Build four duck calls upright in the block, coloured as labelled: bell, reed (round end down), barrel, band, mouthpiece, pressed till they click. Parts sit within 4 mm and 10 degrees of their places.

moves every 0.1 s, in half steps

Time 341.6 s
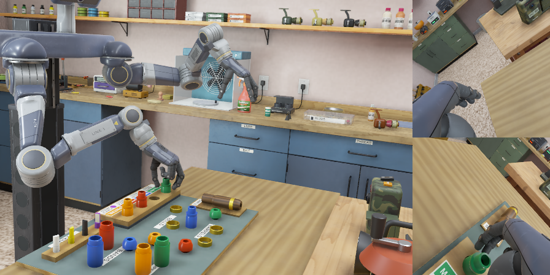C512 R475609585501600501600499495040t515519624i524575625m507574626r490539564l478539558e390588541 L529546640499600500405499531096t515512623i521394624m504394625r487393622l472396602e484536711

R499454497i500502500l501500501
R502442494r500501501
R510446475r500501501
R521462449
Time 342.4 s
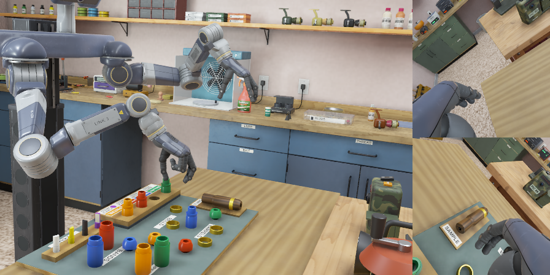C512 R485597562500600501600500495043t515518624i524576625m507575626r490540566l479539559e394578534 L529545640499600500405499531096t515512623i521394624m504394625r487393622l472396602e484536711

R538512410
R537514411
R537514411
R536514416497500501500
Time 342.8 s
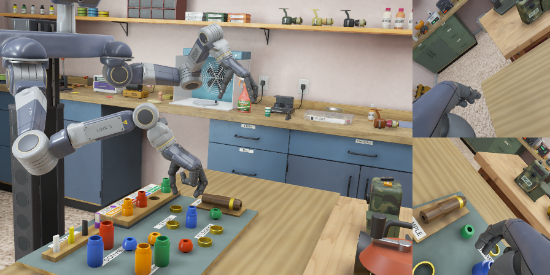C512 R494601542500600501600500495043t515518624i524576625m507575626r490540566l479539559e394575532 L529546640499600500405499531096t515512623i521394624m504394625r487393622l472396602e484536712

R528510432
R517506454
R509502477
R502500494
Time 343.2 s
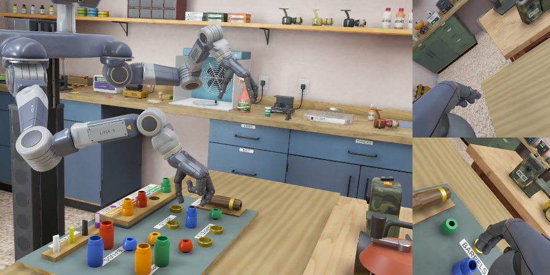C512 R498602534500600500600500496043t515518624i524576625m507575626r490540566l479539559e397572531 L529546640499600500405499531096t515512623i521394624m504394625r487393622l472396602e484536712

hold
R497498501
hold
R497508501e499496497
R497520501
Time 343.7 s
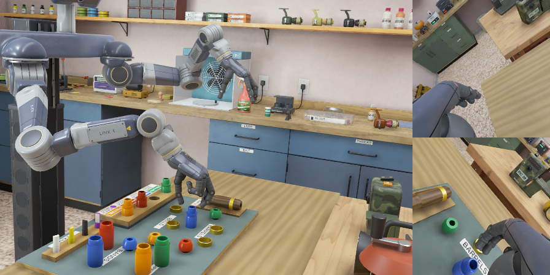C512 R498604534500600500600500495043t515518624i524576625m507575626r490540566l479539559e397572531 L529545640499600500405499531096t515512623i521394624m504394625r487393622l472396602e484536712

R498528499
R499536502t500502500i500498500m500498500
R499536502t500505500i500495500m500494500
R497530501
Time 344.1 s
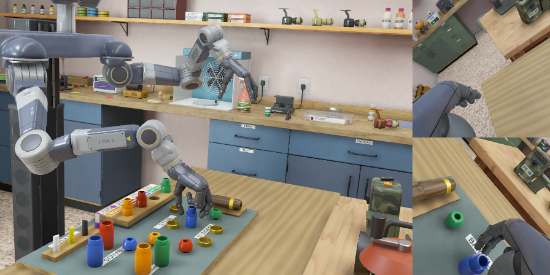C512 R498611534500600500600500495037t515521624i524573625m507572626r490540566l479539559e396575532 L529546640499600500405499531096t515512623i521394624m504394625r487393622l472396602e484536712

R497518501t500505500i500495500m500494500
Rt500504500i500495500m500494500
Rt500504500i500495500m500494500
Rt500504500i500495500m500494500
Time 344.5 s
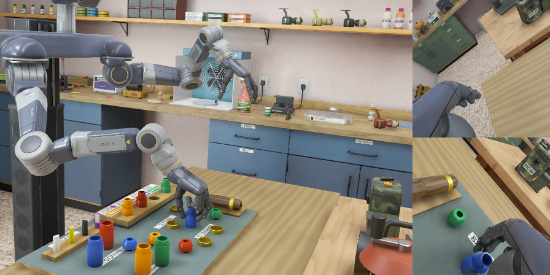C512 R498613534500600500600500495027t515524625i524567625m507566626r490540566l479539559e395576533 L529545640499600500405499531096t515512623i521394624m504394625r487393622l472396602e484536712

Rt500499500i500495500m500499499
Rt500502500i500499500m500497499
Rt501515496i499494498m499492496r500500499l500500499
Rt503527492i498490497m499487495r500500497l500500497
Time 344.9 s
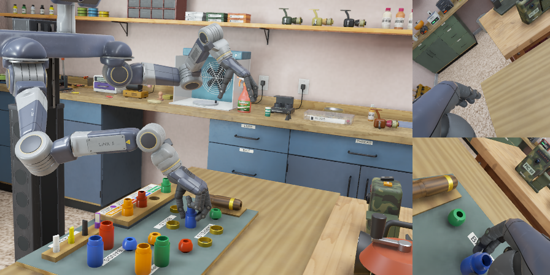C512 R498613534500600500600500495024t515525624i524565625m506564625r490540565l479539559e395576533 L529546640499600500405499531096t515512623i521394624m504394625r487393622l472396602e484536712

Rt502525492i498490497
Ri498489497r500500497
Rr500500497l501501498
R496488502l501501498
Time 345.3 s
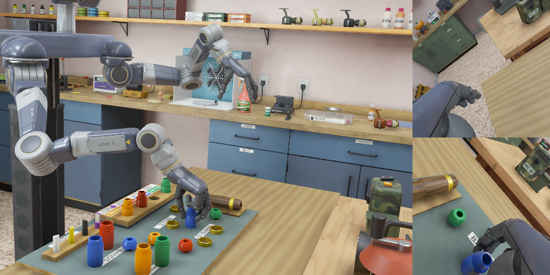C512 R498613534500600500600500495023t515527624i524565625m506564625r490540561l479540556e395576533 L529546640499600500405499531096t515512623i521394624m504394625r487393622l472396602e484536712

R494472505501498498500r500500497l501501498
R480460522r500500497l500500498
R461458543502496501500
R445466562502496501500i499488496m499487495r500501498l500500498e472512495
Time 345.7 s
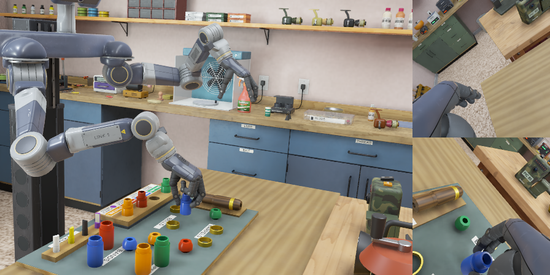C512 R492605540500600501600500498023t515527624i524565625m506564625r490540559l479540553e393577532 L529546640499600500405499531096t515512623i521394624m504394625r487393622l472396602e484536712

R437478573502496501500t502527491i498486495m499486494e466520501
R432490577500494500500t503530489i498485495m499484493r499501498l500501498e464526507
R431496579502494501500t503532488i498484495m500484493r499501499
R432500577502496501500
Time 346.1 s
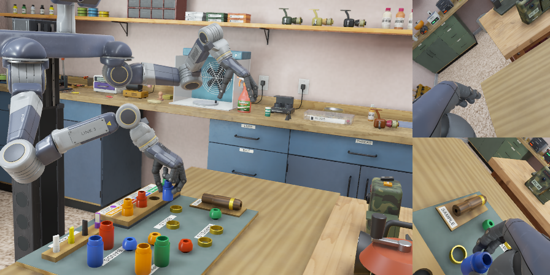C512 R478603557500600501600500501022t515527624i524564625m506564625r490541557l478541551e384582533 L529545640499600500405499531096t515512623i521394624m504394625r487393622l472396602e484536712

R435502577502496501500r500502499
R449506560502496501500
R468512536502496501500e483514510
R483512518i497486495
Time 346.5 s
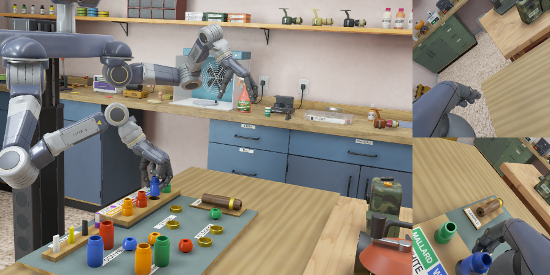C512 R469605568500600502600500504022t514526624i525564625m507564625r490543556l478541551e379588538 L529545640499600500405499531096t515512623i521394624m504394625r487393622l472396602e484536711

Rt503524492i497490496m499488495l500501500
Rt503523493
R499498502
Rm499488496
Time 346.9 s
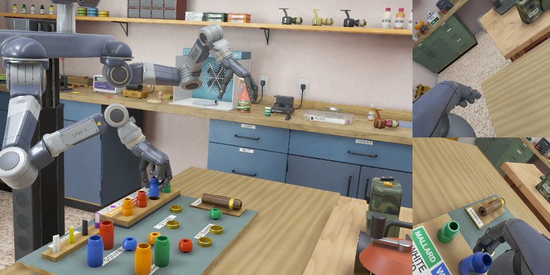C512 R468605569500600502600500504023t515526624i524565625m506564625r490543556l478542551e378589538 L529546640499600500405499531096t515512623i521394624m504394625r487393622l472396602e484536711

R499500502497500501500
R498504499
R497508501497500501500
R497510501
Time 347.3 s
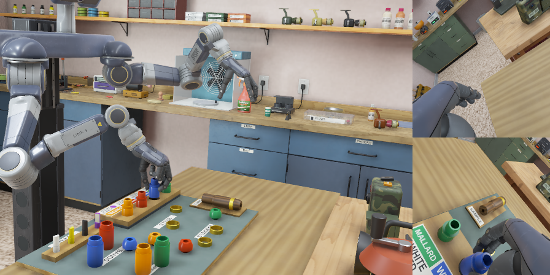C512 R468606569499600500600501504023t515526624i524565625m506564626r490543556l478542551e378589538 L529546640499600500405499531096t515512623i521394624m504394625r487393622l472396602e484536711

R499508502
R498508499
R498508499
R497508501
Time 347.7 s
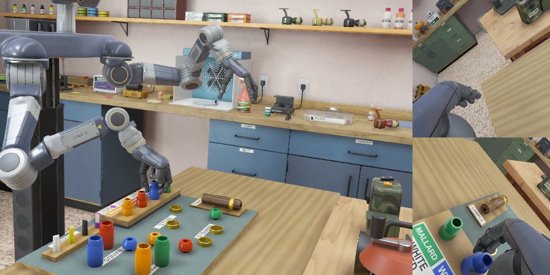C512 R469608569500600500600500504023t515526624i524565625m506564626r490543556l478542551e378590539 L529546640499600500405499531096t515512623i521394624m504394625r487393622l472396602e484536711

R497508501
R497508501t501523493
R498508499
R498508499
